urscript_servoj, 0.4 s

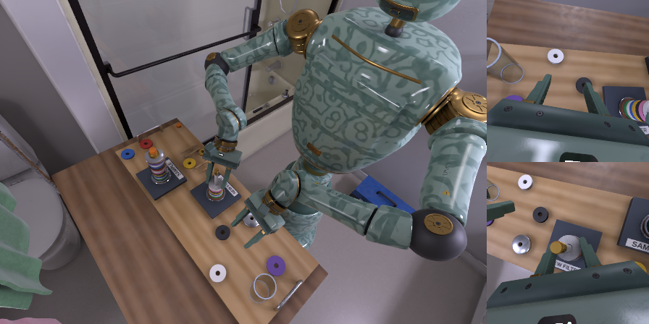R joints 53 43 -69 115 63 -80 -119, 483 -129 943, 46 27 -85, 49 -87 -1, 43. L joints 86 21 -113 103 50 -77 -62, 530 51 941, 67 -10 -74, -16 -99 -2, 62. Torso joints 390. Base. Camera 734 177 1597, -46 -38 -80, -74 67 11
servoj([0.9297, 0.7527, -1.1979, 2.0021, 1.1052, -1.3957, -2.0690]) # right
rq_move(154) # right
servoj([1.5018, 0.3745, -1.9669, 1.7966, 0.8786, -1.3460, -1.0874]) # left
rq_move(111) # left
set_torso([0.390])
set_base([0.000, 0.000, 0.0000])

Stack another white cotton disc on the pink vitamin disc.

servoj([0.9296, 0.7526, -1.1978, 2.0004, 1.1052, -1.3942, -2.0708]) # right
rq_move(110) # right
set_base([0.000, 0.000, -0.0001])
